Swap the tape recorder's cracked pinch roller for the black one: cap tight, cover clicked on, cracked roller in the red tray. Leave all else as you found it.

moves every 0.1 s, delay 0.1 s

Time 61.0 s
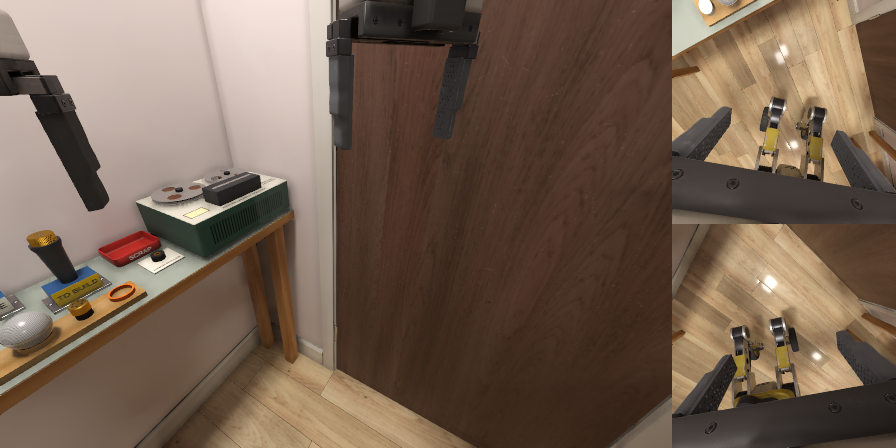C530 R515515319500600500592500539110e579481292 L436524294500600500592500539110e402482231

hold
B502500504
B509500513
B517500526
B525501539
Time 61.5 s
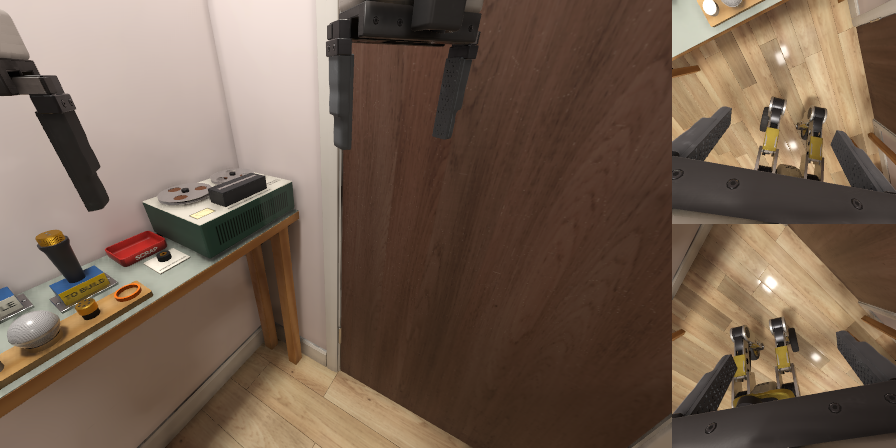C530 R515515319499600500592501539110e579481292 L436524294500600500592500539110e402482231

L499501500 B532502550
R498500500 B538502559
L499500500 B543502566
L499500500 B546503571
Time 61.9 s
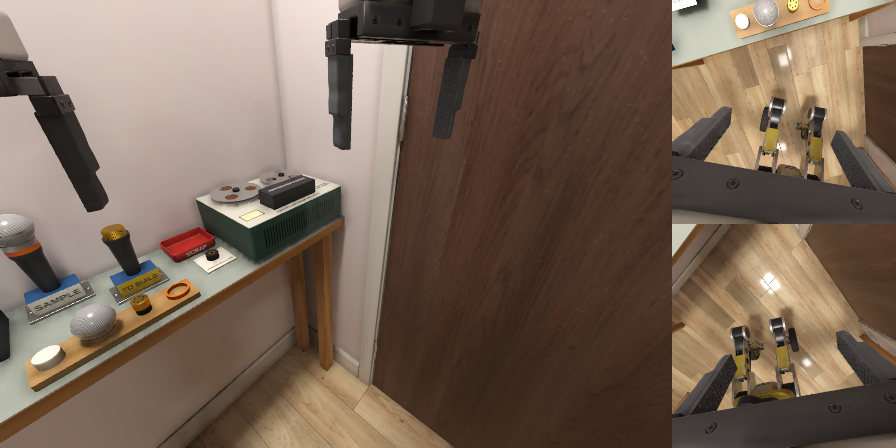C530 R515515319500600500592500539110e579481292 L436524293500600500592500539110e402482231

B547503573
R499500500 B547503573
B545503571
B542503566
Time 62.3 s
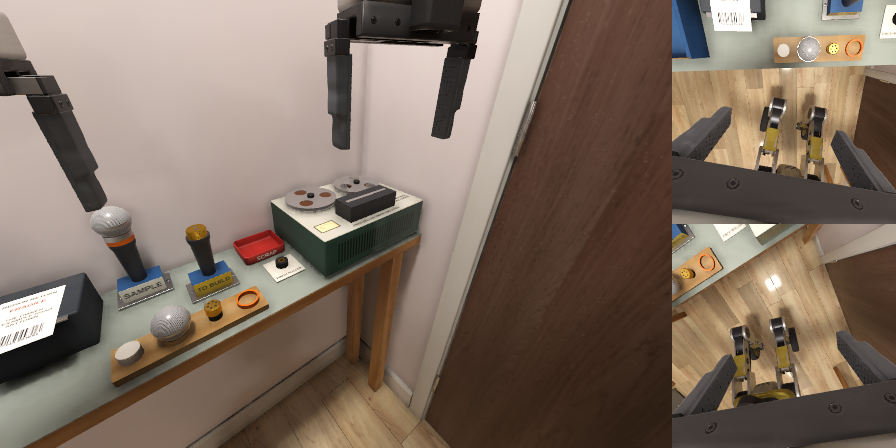C530 R515515319500600500592500539110e582480288 L436524293500600500592500539110e403483231

B537503558
B531502549
B524501538
B516500526
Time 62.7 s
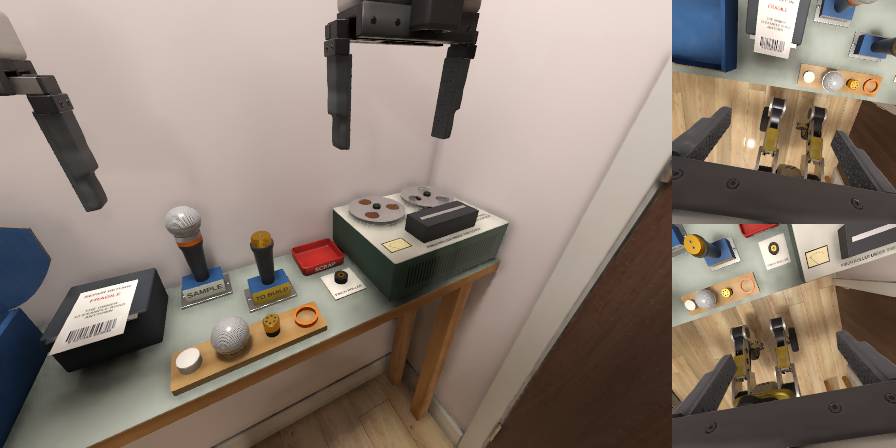C530 R515515319500600500592500539110e579480292 L436524293500600500592500539110e402483231

R502500499 L501499500 B508500513
L502499500
hold
hold
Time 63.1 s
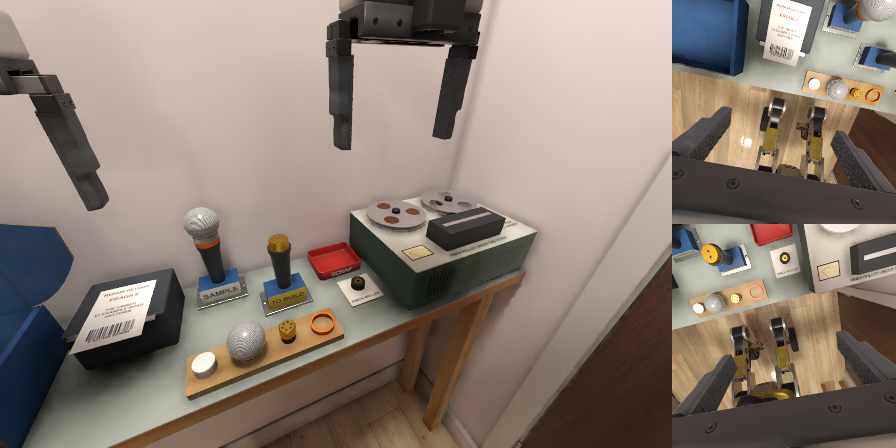C530 R515515319500600500592500539110e579481292 L436524294500600500592500539110e402482231

hold
R502502502500502500500
R513509510500512500500e510511507
R525517520500523500496e519520511
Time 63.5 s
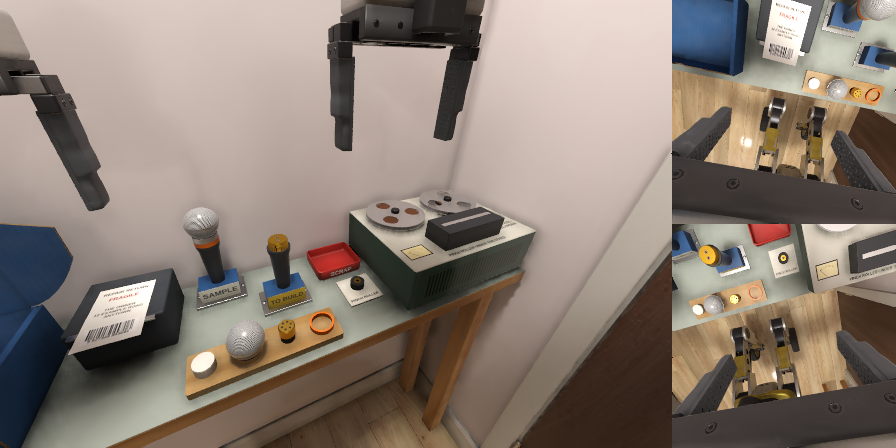C530 R518517321500600500595500532110e581483293 L436524294500600500592500539110e402482232

R533523528500530500500e524527513
R537525530500534500494e525527509
R538526531500536500500e523526506
R538527531500536500494e521526505
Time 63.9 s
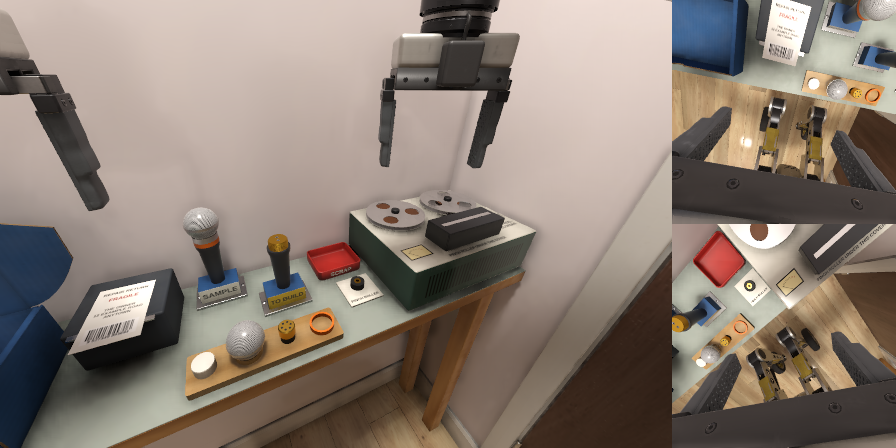C530 R533528334499600500598501482100e592494297 L436524294500600500592500539110e402482231

R538527532500535499500
R538526532501535499494
R538526531501536500500
R538526530500535500490e511521503
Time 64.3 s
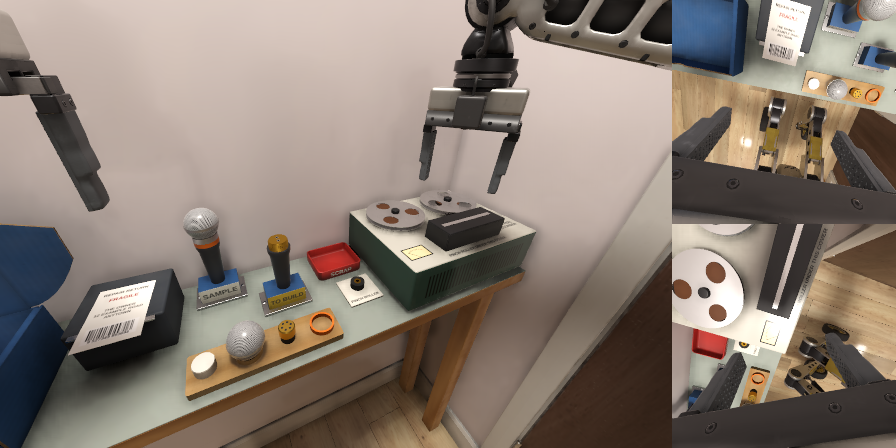C530 R550540348500600500574500433088e599504298 L436524294500600500592500539110e402482231

R535524528500532500500
R529520524501527499500
R516511514501515499500
hold
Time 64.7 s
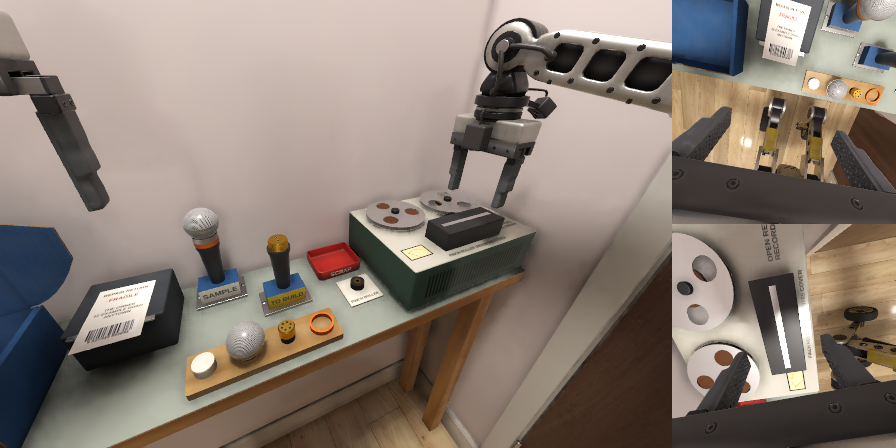C530 R562548358500600500543500410078e601510299 L436524294500600500592500539110e402482231

R500500500500500500500
hold
R499502500500500500500
R498512500e503509501
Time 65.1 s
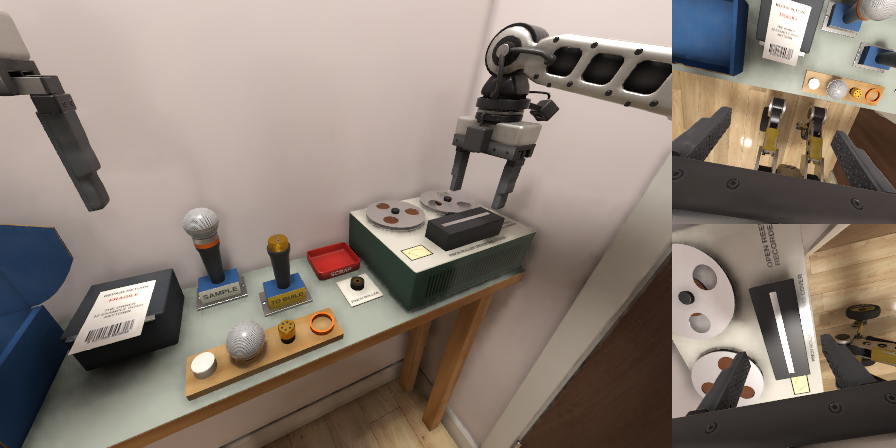C530 R562549358500600500543500410078e601510299 L436524294500600500592500539110e402482231

R498523500500501500500e505515502
R499528500
R499528500
R499527500e505515501
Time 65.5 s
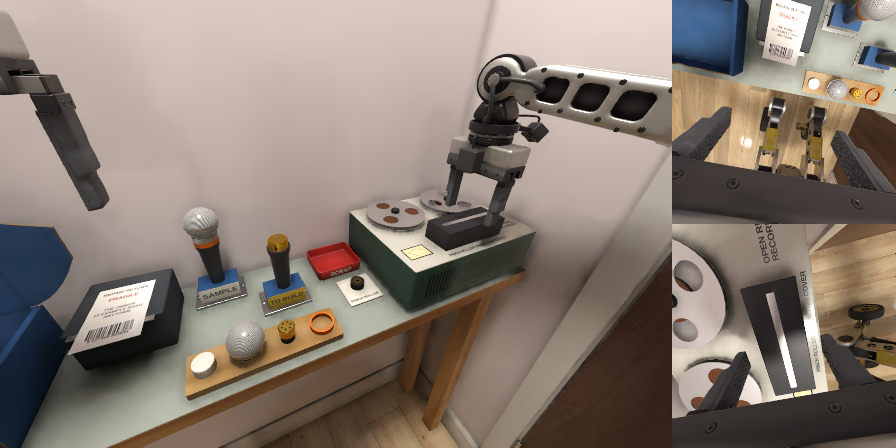C530 R562560358500600500542500409078e603516300 L436524294500600500592500539110e402482231

R500523500
R500514500
R500504500
hold
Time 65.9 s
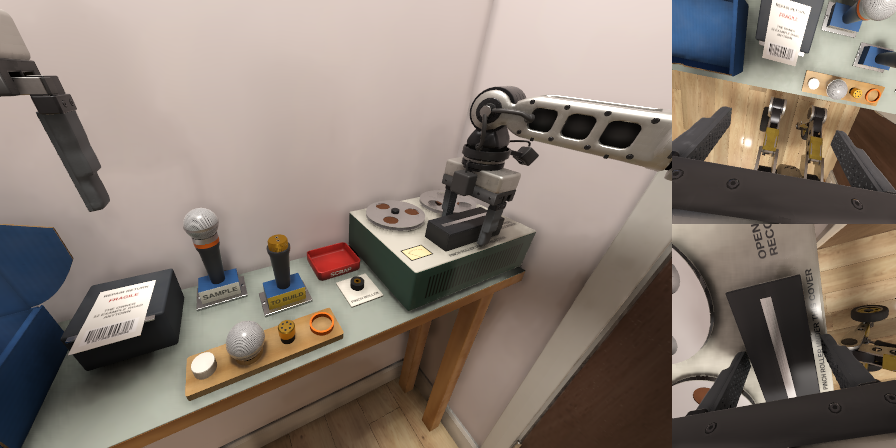C530 R562567358500600500542500409078e604519300 L436524294500600500592500539110e402482231

hold
R500500500500501500460
R500500500500501500460
R500500500500500500460
R500500500500500500490
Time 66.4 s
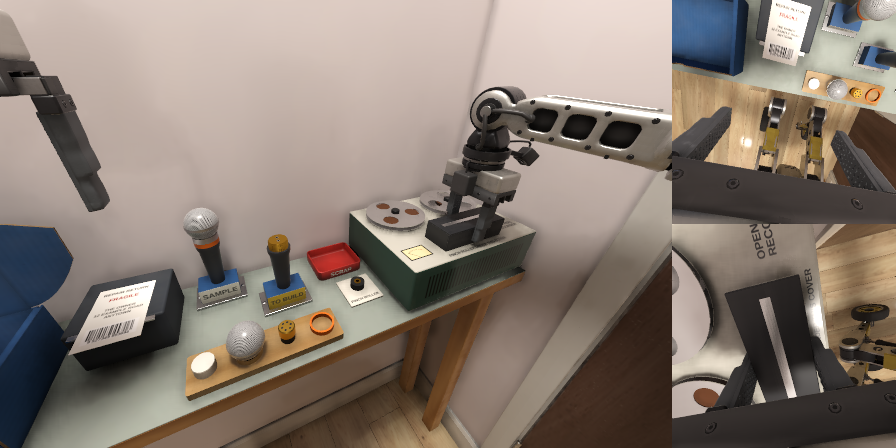C530 R562567358500600500541500409054e605519300 L436524294500600500592500539110e402482231

R500499500500500500490
R500495500500500500490
R500491500
R500485500
R500482500
R500482500
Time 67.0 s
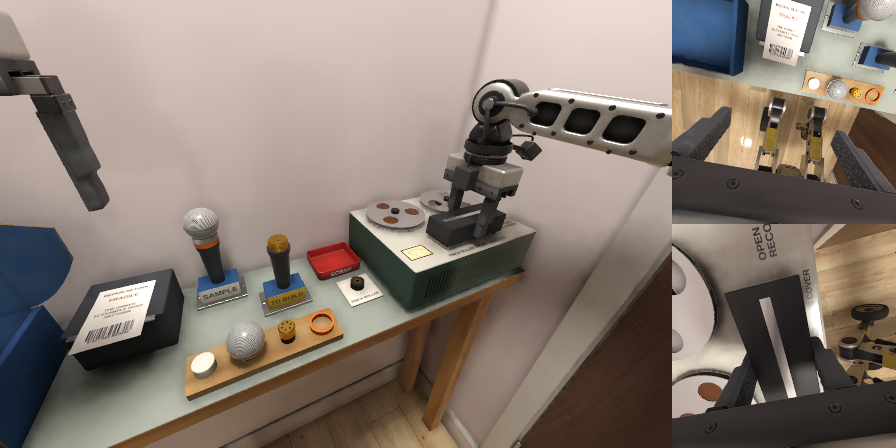C530 R562563358500600500541500409054e604519300 L436524294500600500592500539110e402482231

R500480500
R500487500
hold
R500500500
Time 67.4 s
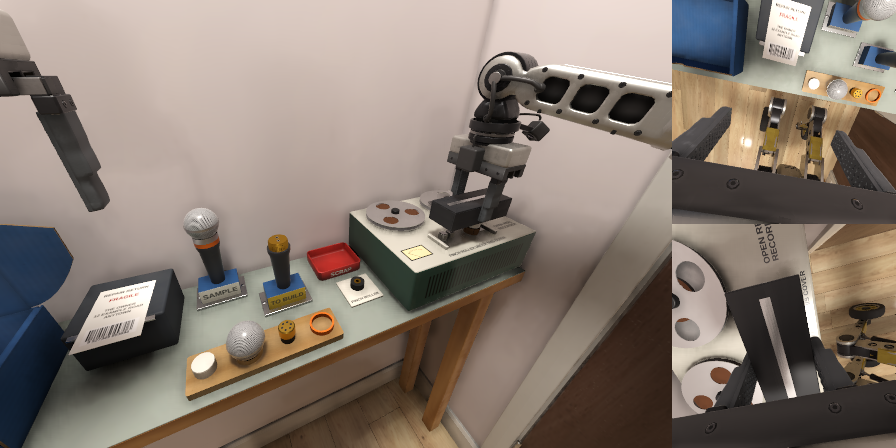C530 R562556358500600500541500409054e603516301 L436524294500600500592500539110e402482231

hold
R499500502
R494500512
R489500523
R486500530
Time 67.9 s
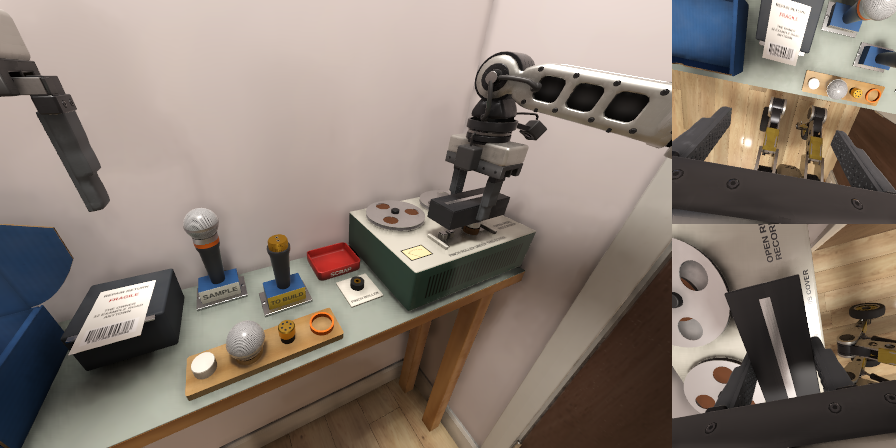C530 R560556361500600500541500409054e599514304 L436524294500600500592500539110e402482231

R486501531e472489518
R488507526
R491512519
R496516510
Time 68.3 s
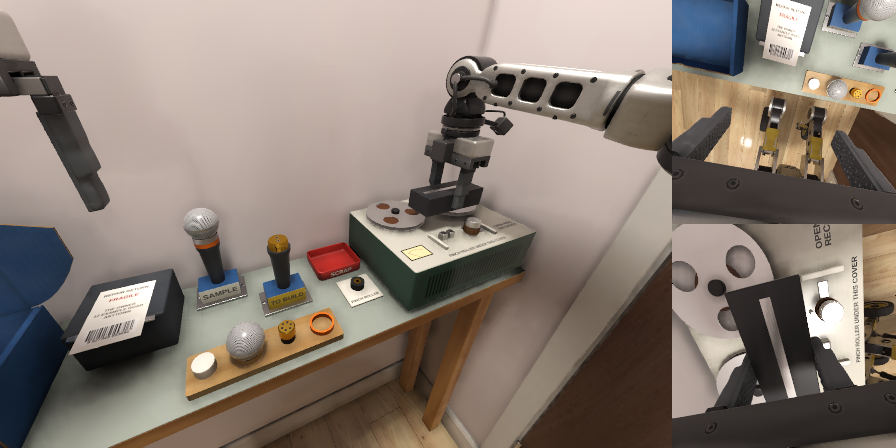C530 R554558373500600499541499409054e588512312 L436524294500600500592500539110e402482231

R499516504
R500510501
R500503500500500500518
hold
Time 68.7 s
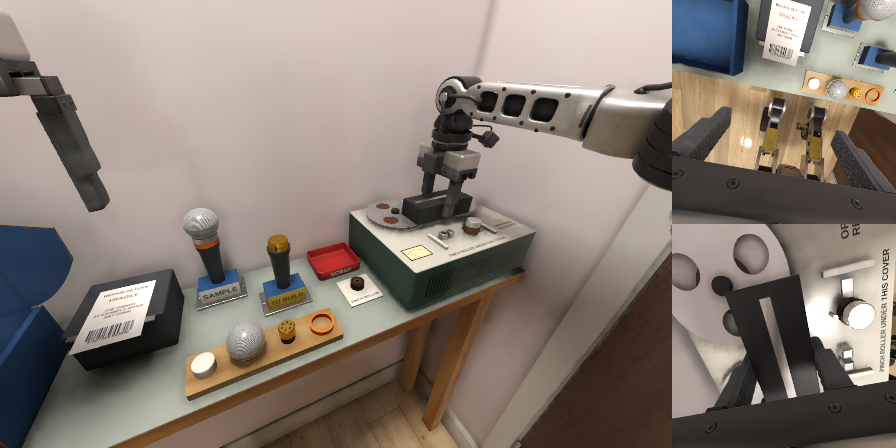C530 R554564375500600500541500409054e588513312 L436524294500600500592500539110e402482231

hold
hold
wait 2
R500486500
R500472499500501500500
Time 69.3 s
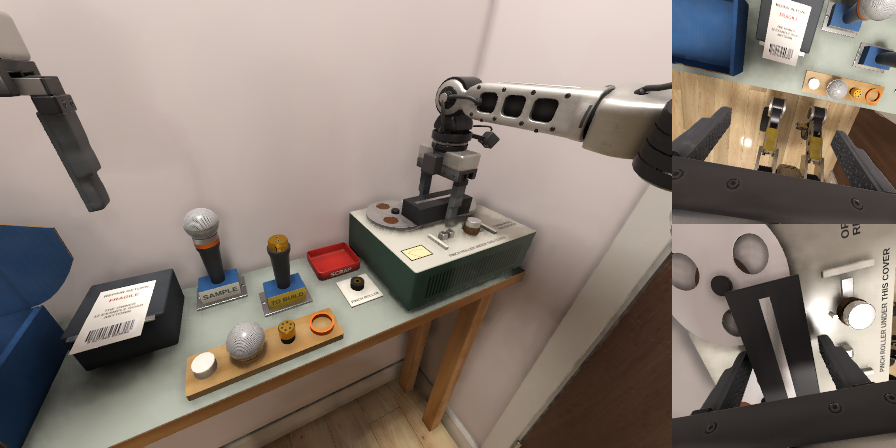C530 R554563375500600500541500409072e588513312 L436524294500600500592500539110e402482231

R501467498501508500500
R503471497500519500497
R505480495500533500500e500489494
R506489492500545500497
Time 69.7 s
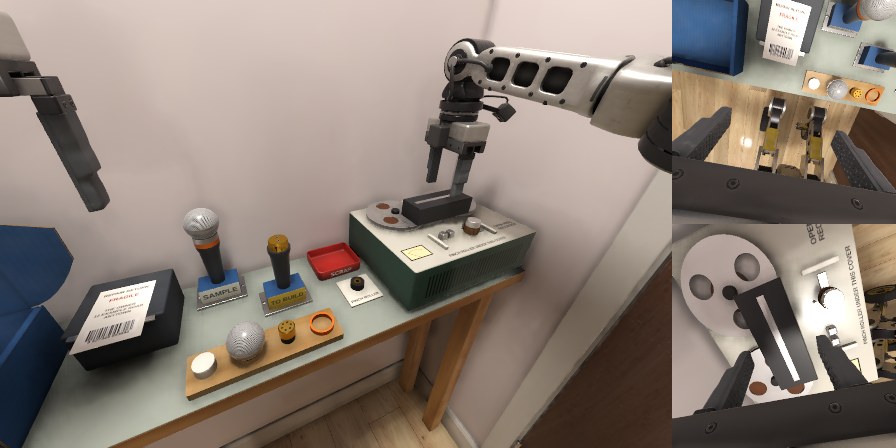C530 R555550374500600500521500402069e587509311 L436524294500600500592500539110e402482231

R507495491500550500500
R508498491500551500497
R508500492500551500500
R508500492500551500496e509497492
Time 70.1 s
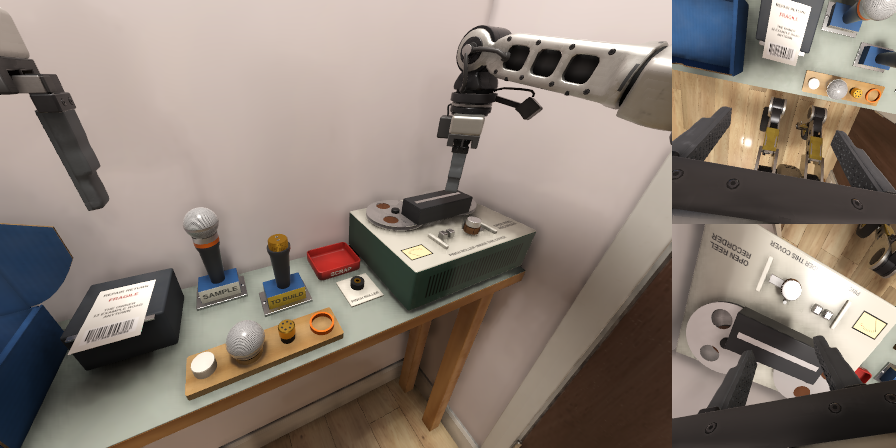C530 R558547370500600500448500414063e590507308 L436524294500600500592500539110e402482231

R507501491500551500500e509496491
R507500491500551500496e510501492
R507501492500551500500
R507501492500551500496
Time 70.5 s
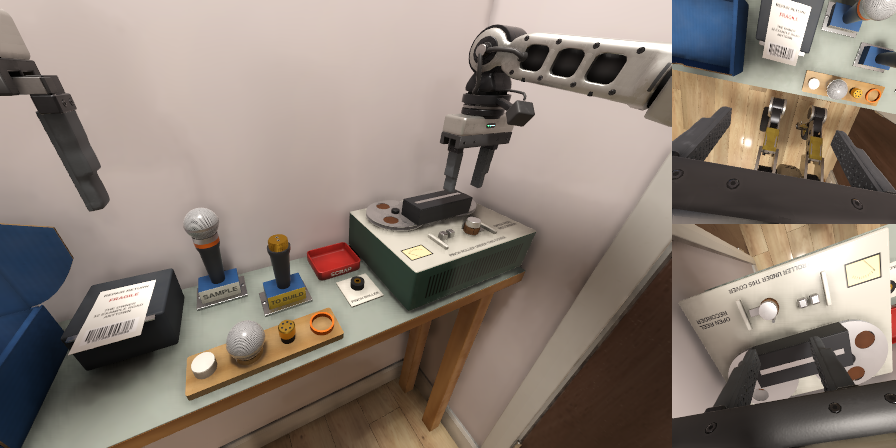C530 R561548366500600500401500485055e595507304 L436524294500600500592500539110e402482231

R507503491500551500500e511509495
R508505491500551500497e512510494
R508507492500551500500e511507493
R507510492500550500496
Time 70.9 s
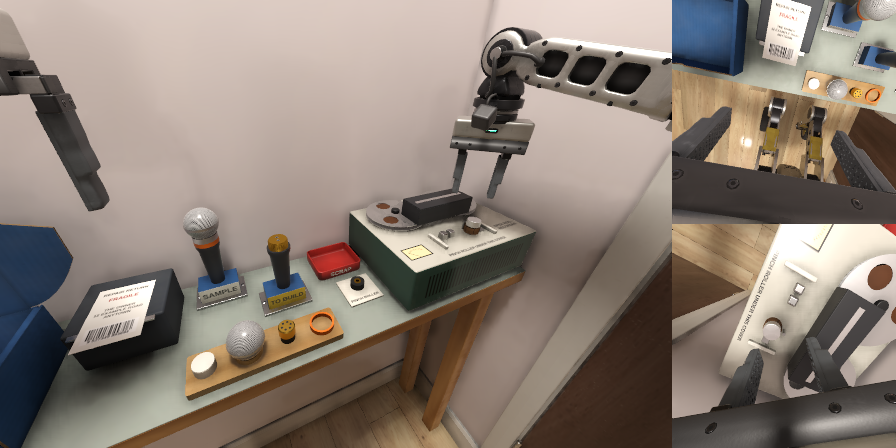C530 R565550362500600500419500559048e600510301 L436524294500600500592500539110e402482231

R506518493500544500500
R505525495500534500500
R503527497500519500500e509517497
R500525498500507500500e506516500
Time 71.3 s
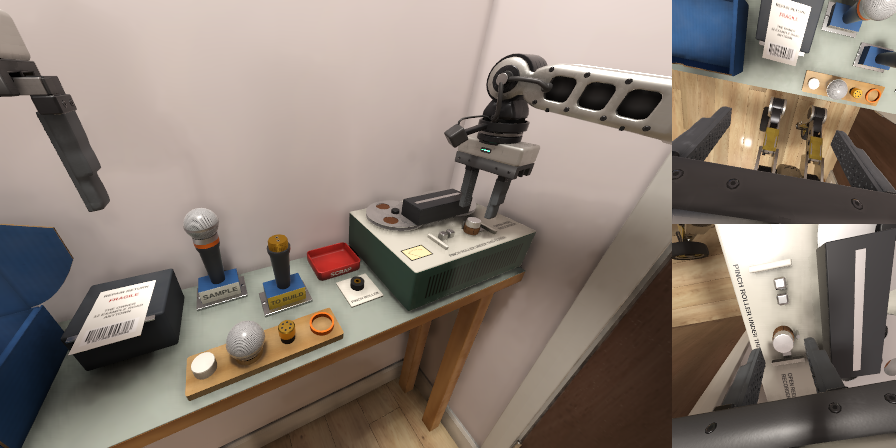C530 R567559360500600500458500591044e604516299 L436524294500600500592500539110e402483231

R500515500
R500504500500500500497
R500500500
hold
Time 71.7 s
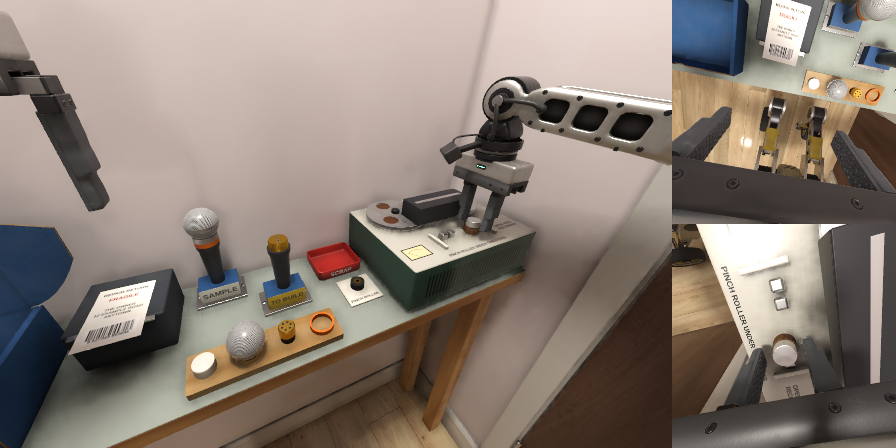C530 R567563360500600500459500591041e605518299 L436524294500600500592500539110e402482231

hold
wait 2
R500499501500500500460
hold
hold
